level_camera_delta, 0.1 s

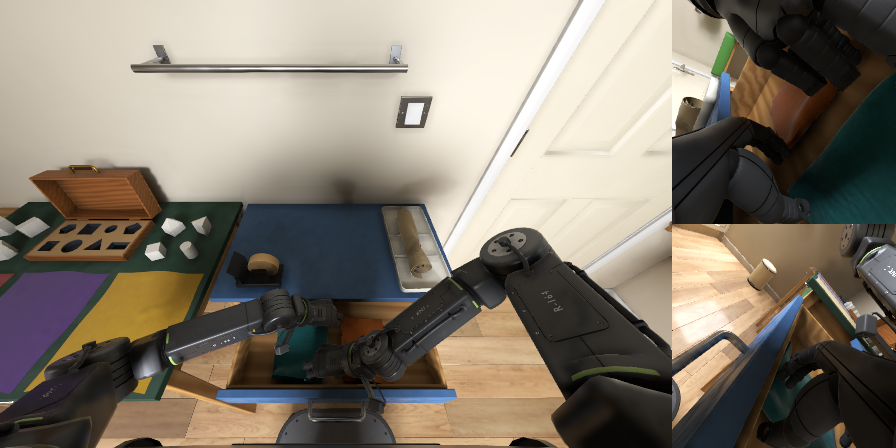R -30 645 119, -14 99 8, -99 -14 0, 45, tips 13 11 105, 20 68 106, 5 68 105, -8 34 55, -17 32 50. L -30 648 244, 0 95 31, -100 0 -1, 45, tips 12 -10 105, 19 -67 105, 5 -68 106, -8 -34 55, -18 -33 50. Base. Head 0 46. Camera 1384, 0 72 69, 100 0 0

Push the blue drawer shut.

R501471500500500500501t500500500i500500500m500500500r500500500l500500500 L501471500500500500501t500500500i500500500m500500500r500500500l500500500 B500500500
